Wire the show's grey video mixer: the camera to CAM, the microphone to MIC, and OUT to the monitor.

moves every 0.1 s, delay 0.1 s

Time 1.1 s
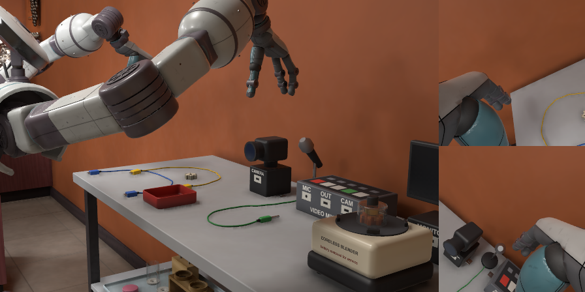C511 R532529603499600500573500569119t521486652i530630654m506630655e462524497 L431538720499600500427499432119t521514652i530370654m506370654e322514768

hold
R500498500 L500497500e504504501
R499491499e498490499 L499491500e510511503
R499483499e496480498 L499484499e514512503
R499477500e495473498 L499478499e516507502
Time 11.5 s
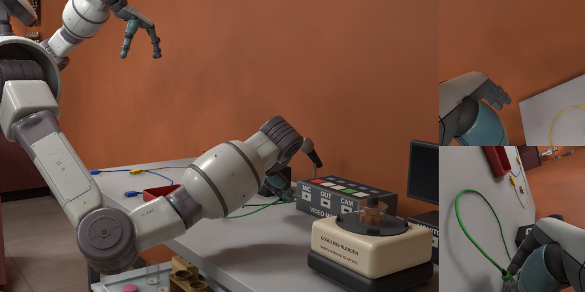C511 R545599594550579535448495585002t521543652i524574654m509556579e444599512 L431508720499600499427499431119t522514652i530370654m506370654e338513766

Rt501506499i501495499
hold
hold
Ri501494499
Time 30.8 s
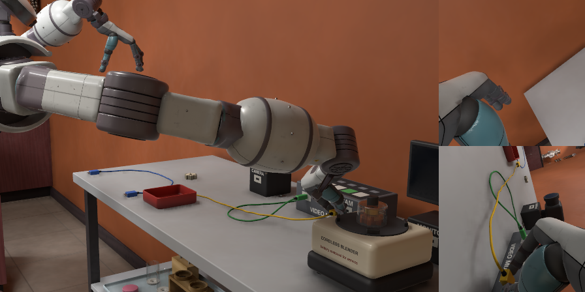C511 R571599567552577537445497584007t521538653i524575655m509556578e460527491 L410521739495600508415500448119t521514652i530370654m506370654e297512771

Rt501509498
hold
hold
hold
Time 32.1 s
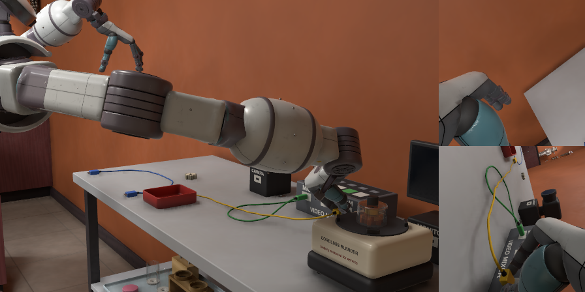C511 R573599568552577537447495585007t521537653i524574655m509556578e461527492 L410521739495600508415500448119t521514652i530370654m506370654e297512771

Rt501515496i502485495
Rt501521494i503479493m500500501
R503501502t503535486i506465484m500499502
R504502503t506549476i510452472
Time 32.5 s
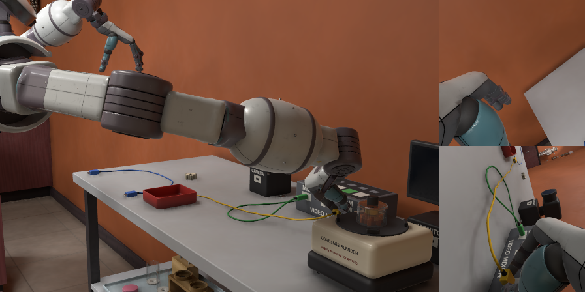C511 R573599568552577537447495585006t521538653i524574655m509556579e462527492 L410521739495600508415500448119t521514652i530370654m506370654e297512771

R505502503i510452472
R506502504m500501499
R507503505t507548476i510451471
R508504506
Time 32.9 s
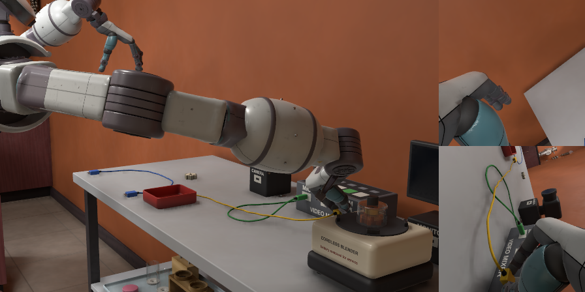C511 R574599568552577537447495585005t521540652i525574655m509556579e462526493 L410521739495600508415500448119t522514652i530370654m506370654e297512771

R509504507
R510505507
hold
hold
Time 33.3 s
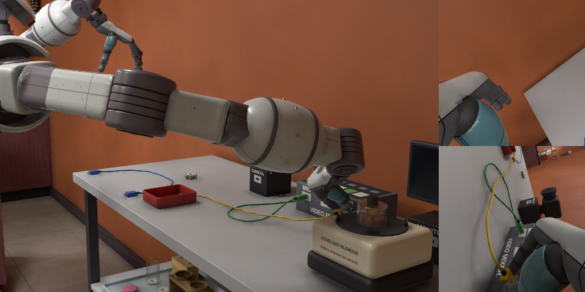C511 R575599569552577537447494585005t521540652i524574655m509556579e463526494 L410521739495600508415500448119t522514652i530370654m506370654e297512771

R504504503
R501502501
R499501500
R497500500
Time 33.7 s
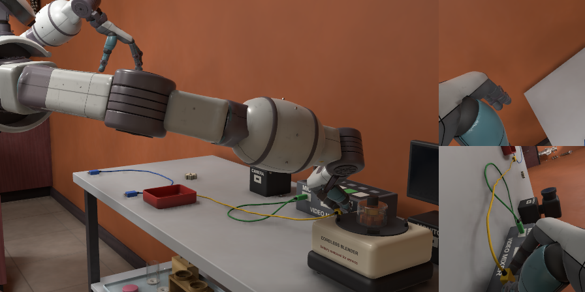C511 R575599569552577537447495585005t520540652i524574655m509556579e463526493 L410521739495600508415500448119t522514652i530370654m506370654e297512771

R497500500
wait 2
R498500500t504526491i505473489
R499500500t501500500i500499500
R499500500t500499500i500501500
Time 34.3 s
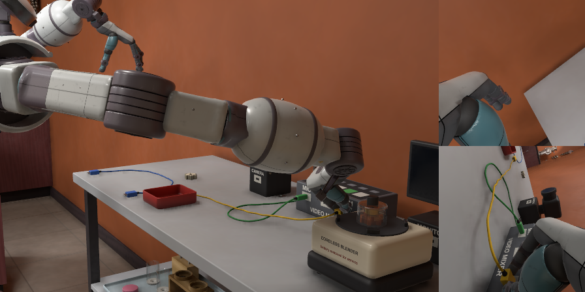C511 R574599569552577537447495585005t520539653i524574655m509556579e462526493 L410521739495600508415500448119t522514652i530370654m506370654e297512771

hold
Rt500501499i500500499
R499499500t500500499i499500499
R498498499t501497500i499504500m500500501
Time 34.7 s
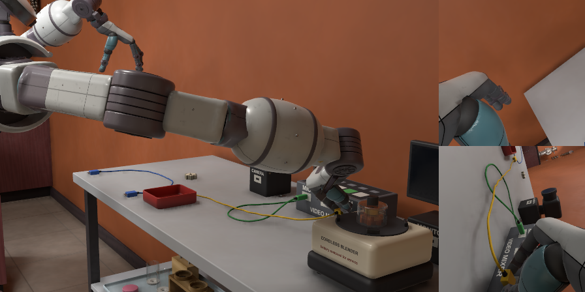C511 R574599569552577537447495585009t520537653i524577655m509556579e462526493 L410521739495600508415500448119t522514652i530370654m506370654e297512771

R497496498t501493500i498509499m500501504
R494493496t502491501i499510500m500499508
R491488494t501494501m500496507
R485479493499499502500t501498500m500499507
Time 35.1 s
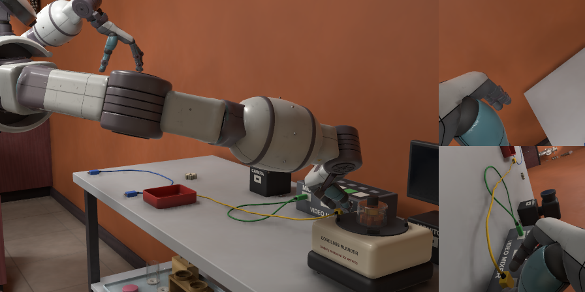C511 R572597567552577537447495585021t521529653i522586655m509555585e459527490 L410521739495600508415500448119t521514652i530370654m506370654e297512771

R481469496497498505500m500500506
R481462511494497508500m500500503
R484458527492496511500m499500502
R487458539491495512500
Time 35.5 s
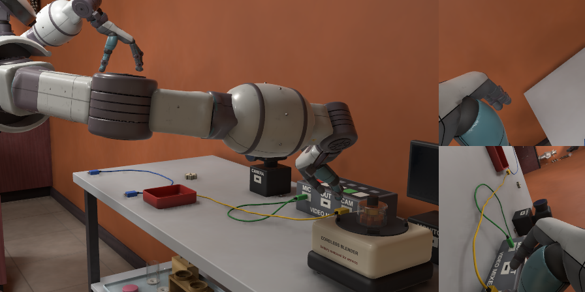C511 R564583569544583534445495583022t522528653i522588655m509554591e458525488 L410521739495600508415500448119t522514652i530370654m506370654e297512771

R489460544490495512500m500501501
R490461545489495512500
R490461545489494512500m500500501e532483539 Le500500501
R490462544489494511500e531480542 Le500500501
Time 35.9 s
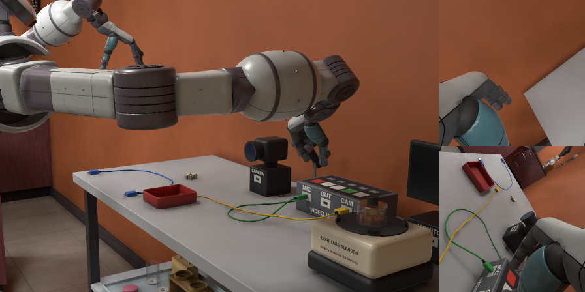C511 R558566587527593523439498579022t522528653i522588655m509555592e470520502 L410521739495600508415500448119t522514652i530370654m506370654e297512771

R490464543490495510500e528479543
R491471536491496508500
R494476528493497506500
R497488514
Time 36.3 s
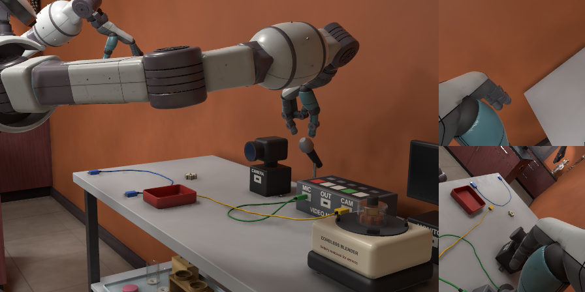C511 R554552603513599511434500575022t522528653i522588655m508554593e480513518 L410521740495600508415500448119t521514652i530370654m506370654e297512772

R499497504499499501500
hold
hold
hold
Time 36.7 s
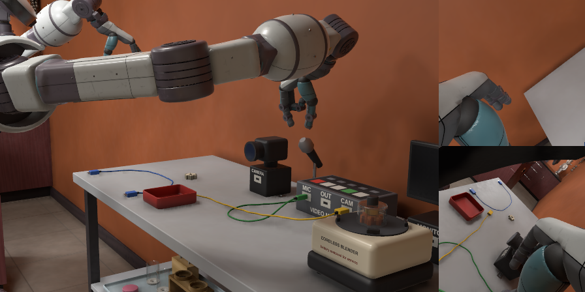C511 R553550605511599509433500574022t522528653i522588655m508554593e480512519 L410521739495600508415500448119t522514652i530370654m506370654e297512771

B500498499
B499494498
B499489497
B499484495
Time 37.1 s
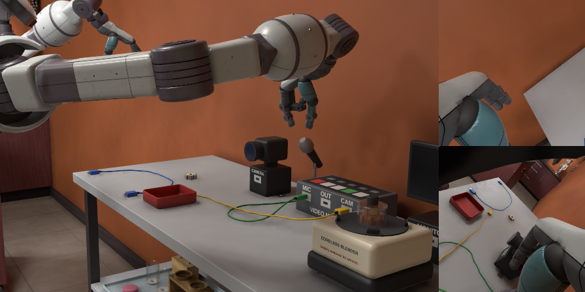C511 R554550604511599509433501574022t522528653i522588655m508554593e482512517 L411522738495600508414500448119t521514652i530370654m506370654e299513770

B498480493
B498477492
B497474491
B497471490
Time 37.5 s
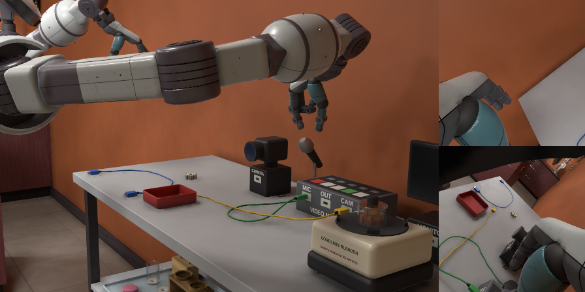C511 R560550591511599509435501576022t522528653i522588655m508554593e485512505 L420521729495600508413500450119t521514652i530370654m506370654e310512762

B497468489
B497466488
B496464488
B496463488
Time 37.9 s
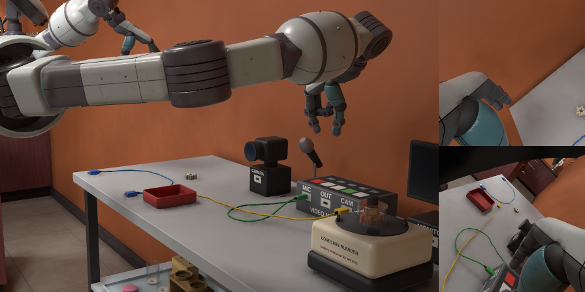C511 R568550571512599509438501578022t522528653i522588655m508554593e491512488 L433521714496600508412500453119t522514652i530370654m506370654e324512751

B496463487
B496463487
B496463488
B496464488
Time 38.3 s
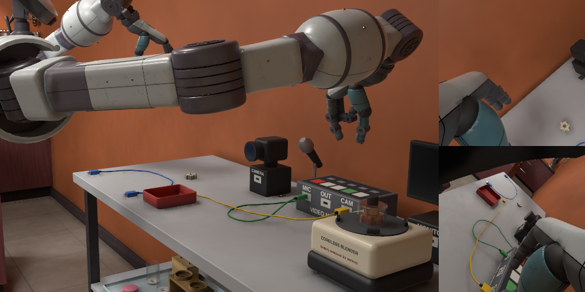C511 R576550549512599508441500580022t522528653i522588655m508554593e496512468 L447521696496600509410500457119t522514652i530370654m506370654e340512738

B497466488
B497468489
B497471490
B497474491
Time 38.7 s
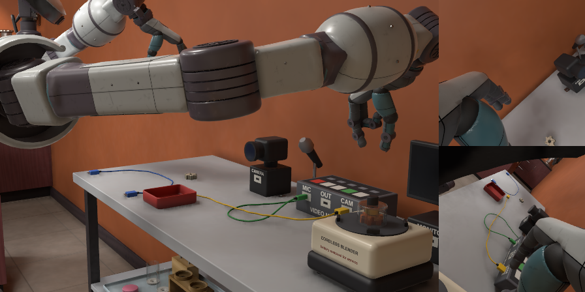C511 R583550528512599508443500582022t522528653i522588655m508554593e500512451 L460521680496600509408500460119t522514652i530370654m506370654e353512726

B498477492
B498480493
B499484495
B499489496
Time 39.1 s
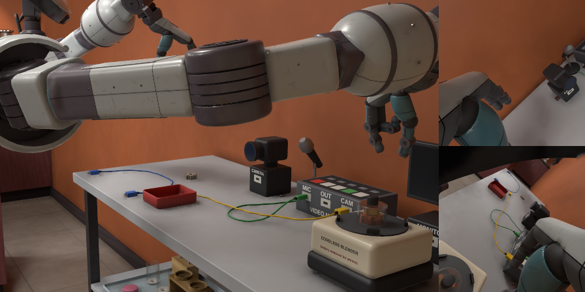C511 R587550514512599508445500584022t522528653i522588655m508554593e503512440 L467521669496600509408500462119t522514652i530370654m506370654e361512718

B499494498
hold
hold
hold
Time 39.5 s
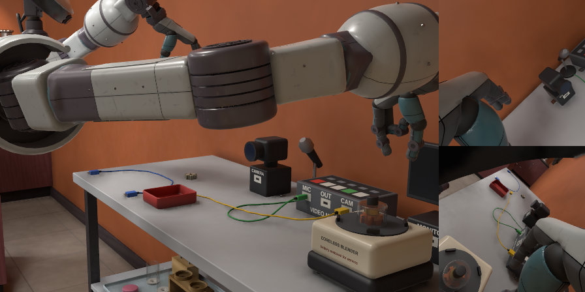C511 R588550511512599508446500584022t522528653i522588655m508554593e503512438 L469521666496600509407500462119t522514652i530370654m506370654e362512717

hold
hold
hold
hold
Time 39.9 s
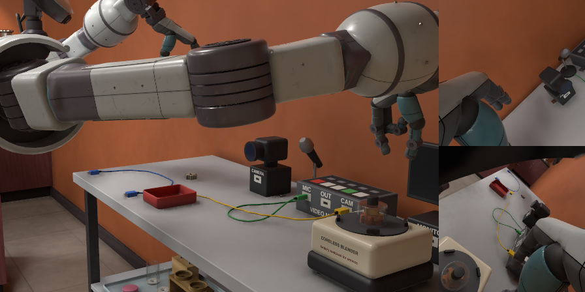C511 R588550511512599507446500584022t522528653i522588655m508554593e503512438 L469521667496600509407500462119t522514652i530370654m506370654e362512717

hold
R509517503498500503500t500498501i500502500
R518535505497500505500t500495501i499505500
R525549507496500507500t500495500
